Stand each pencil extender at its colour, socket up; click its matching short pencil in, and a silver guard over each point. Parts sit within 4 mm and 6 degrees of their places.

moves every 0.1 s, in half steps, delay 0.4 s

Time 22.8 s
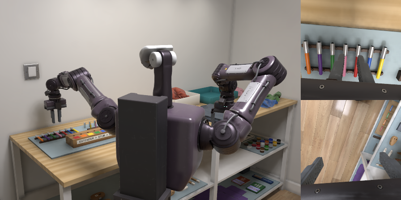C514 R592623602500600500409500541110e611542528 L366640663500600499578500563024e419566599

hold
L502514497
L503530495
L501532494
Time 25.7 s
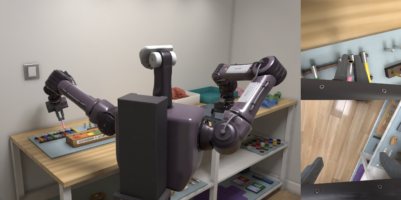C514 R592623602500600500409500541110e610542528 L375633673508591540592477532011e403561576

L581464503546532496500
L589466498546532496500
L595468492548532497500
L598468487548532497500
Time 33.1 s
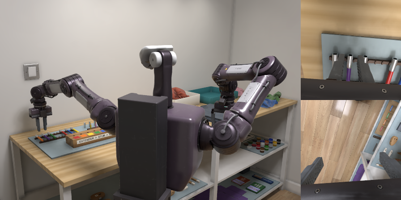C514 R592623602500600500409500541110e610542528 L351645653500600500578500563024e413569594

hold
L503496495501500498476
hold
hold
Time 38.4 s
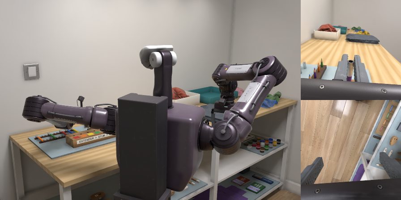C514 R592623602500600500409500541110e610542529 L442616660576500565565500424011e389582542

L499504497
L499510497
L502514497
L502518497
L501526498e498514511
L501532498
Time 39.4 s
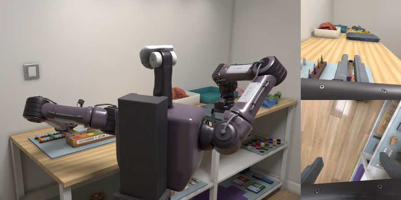C514 R592623602500600500409500541110e610542529 L442622660576500565565500424011e389585545

hold
hold
hold
hold
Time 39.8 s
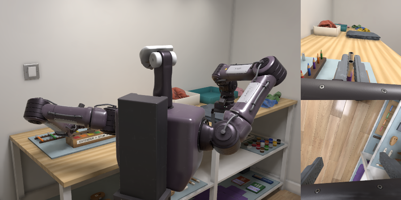C514 R592623602500600500409500541110e610542528 L442625660576500565565500424011e389585546

hold
L498480499
L489464503496496500500
L455472518480484502500
L419490532463474504500
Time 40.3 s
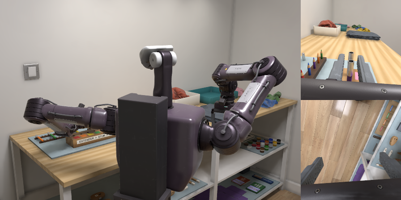C514 R592623602500600500409500541110e610542529 L442626660576500565565500424024e389585546

L405502537454470504500
L405510537453468505500
L411512534453466505500e506474510
L416514530453466505500
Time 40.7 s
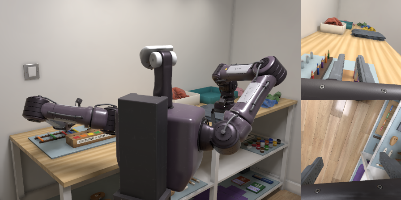C514 R592623602500600500409500541110e610542529 L433621664568512572573490433024e390580542

L421516524453466505500
L426518520453466505500
L431520516453466505500
L436524511453466505500
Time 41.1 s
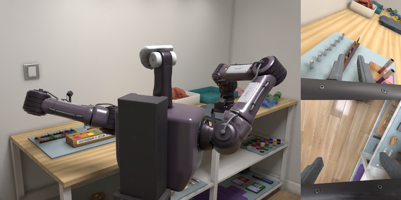C514 R592623602500600500409500541110e610542529 L412624673548541577587473460024e391574543

L440524507453468505500
L447524504456468505500
L459522499461472503500e522498577
L470518496467476504500e524498570
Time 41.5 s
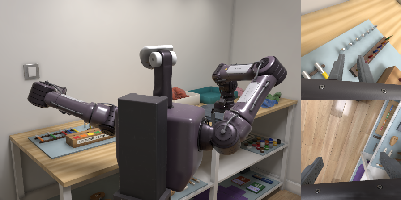C514 R592623602500600500409500541110e610542529 L396629677528569567594467494024e394568554

L475516495470480504500
L477516491470480504500
L477518491470478504500
L480518491468478503500e564482581
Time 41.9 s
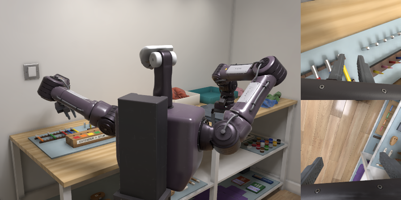C514 R592623602500600500409500541110e610542528 L386634678513587548593473524024e399566570

L483522490466476503500e575488585
L484524488465476505500e578510589
L486524485466478503500e567530580
L492520486473482503500e548538560
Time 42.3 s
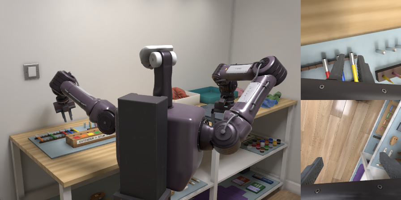C514 R592623602500600500409500541110e610542528 L381638677506596528588482545024e409562586

L495512488482488503500e529534538
L498504492
hold
L500496496500500500500
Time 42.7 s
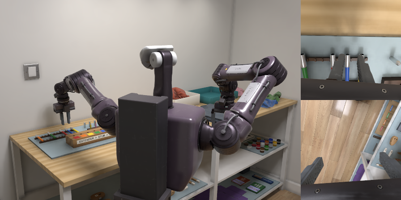C514 R592623602500600500409500541110e611542528 L378643675501600503579497561024e423566602

hold
hold
L502514497
L501530494
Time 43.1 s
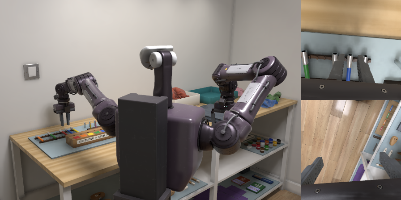C514 R592623602500600500409500541110e610542528 L378644675500600500578500563024e425568604

L501534494
L502528497
L500514496
hold
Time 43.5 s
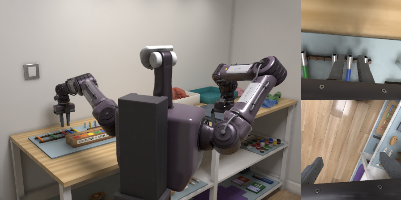C514 R592623602500600500409500541110e610542528 L378648674500600500578500563024e424569604

hold
L502496497502500501476
hold
L502498497
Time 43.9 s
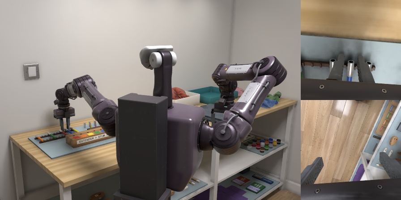C514 R592623602500600500409500541110e610542528 L378652674500600500578500563024e423571604

hold
hold
hold
hold
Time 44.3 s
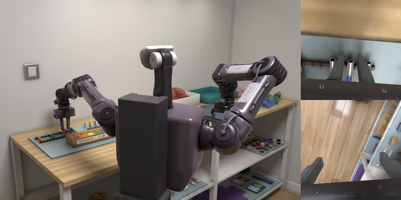C514 R592623602500600500409500541110e610542528 L378652674500600500578500563013e423570604

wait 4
L503496495
hold
hold
hold
L502478497
L501458498503502499500
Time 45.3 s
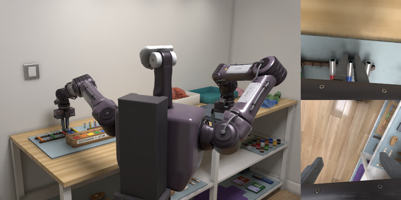C514 R592623602500600500409500541110e610542528 L378652674500600500578500563011e423570603

L502444504517512498500
L503440506533524496500
L506448506540528495500
L510458506540528495500e436484419
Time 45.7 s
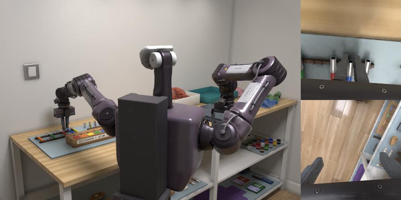C514 R592623602500600500409500541110e610542528 L378647675500600501578500563011e423568603

L515462506540528495500e438498420
L519464507537528496500e450498423
L524464502537528496500e462496425
L532462497541530493500e467498421
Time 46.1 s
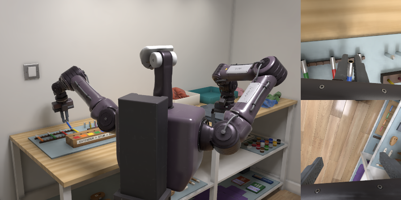C514 R592623602500600500409500541110e610542528 L379637676506596528588482544011e411559586

L538460490545530494500e466508418
L543460486548532493500e466520418
L549462482546534492500e469530429
L555466481545534494500
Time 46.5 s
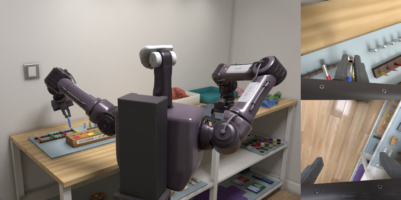C514 R592623602500600500409500541110e610542528 L384630678518584552594470516011e402558568

L561468478545532494500
L568468470545532494500
L572470463547534495500
L577472459547534495500
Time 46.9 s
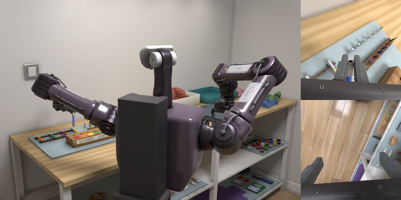C514 R592623602500600500409500541110e610542528 L395622674537560571592467481011e395563551

L581474456545532494500
L585476452545534494500
L590480448544534495500
L586488451540530495500
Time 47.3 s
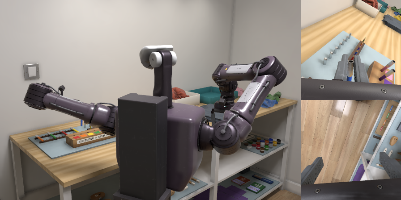C514 R592623602500600500409500541110e610542529 L410616667557532576582476448011e392571540

L571498458531524495500
L541514473518514497500
L517522487507506500500
L505512496
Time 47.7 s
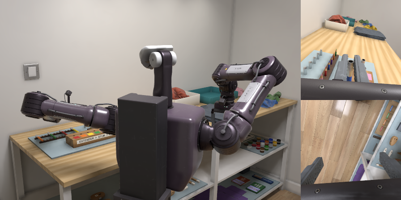C514 R592623602500600500409500541110e610542529 L429612657575506566566494425011e391578537

hold
L502498497
hold
L501500498
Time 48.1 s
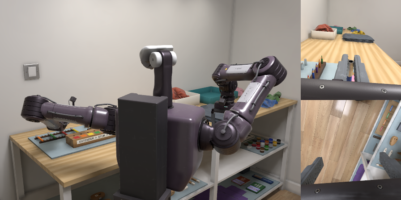C514 R592623602500600500409500541110e610542529 L435615653579500561561500421011e390581539

L500504500
L501510498502500501500
L501516498
L501520498
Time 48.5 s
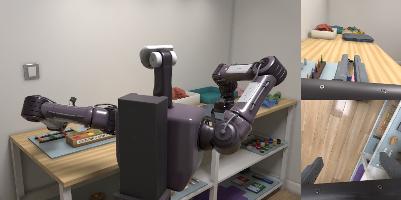C514 R592623602500600500409500541110e610542529 L435616653579500561561500421011e390581539

L500526496
L500530496e497516510
L501526498
L501518498500500500513
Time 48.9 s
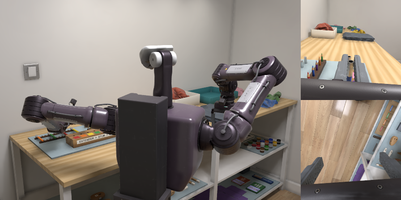C514 R592623602500600500409500541110e610542529 L435619654579500561561500421011e390582541

hold
L502500497
hold
hold
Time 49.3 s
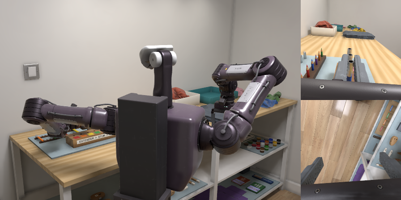C514 R592623602500600500409500541110e610542529 L435625654579500561561500421011e389584543

hold
hold
hold
hold
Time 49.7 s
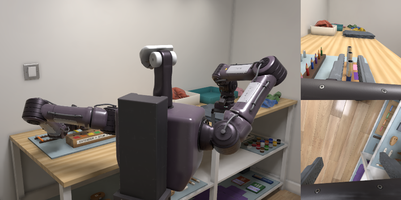C514 R592623602500600500409500541110e610542529 L435626653579500561561500421024e389584543

L498478499
L487462502495496501500
L451472513478484501500
L412492525463474504500
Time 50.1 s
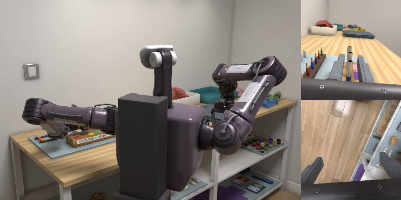C514 R592623602500600500409500541110e610542529 L435626653579500561561500421024e389584543

L393504529455468506500
L393508529453466505500
L398512524453466505500
L403514520455466506500
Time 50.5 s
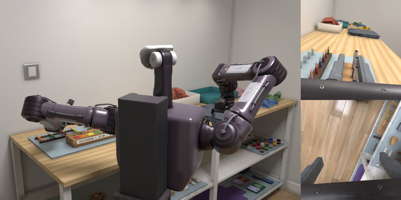C514 R592623602500600500409500541110e610542529 L424621657572511568569490429024e390579538

L410516515455466506500
L415518511452464507500
L420520507452464507500
L425520503453466505500
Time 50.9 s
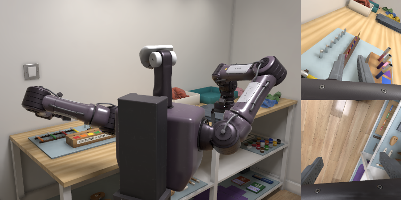C514 R592623602500600500409500541110e610542529 L401624663552540575585472456024e393569540

L429522498453466505500
L436526495455466506500
L441526491454466508500
L447526488453468505500
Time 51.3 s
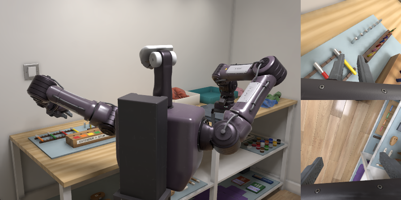C514 R592623602500600500409500541110e610542529 L383629665531568566594466492024e397560549

L455526486456468505500
L461526484459470507500
L465526480462472506500
L469526478462472506500
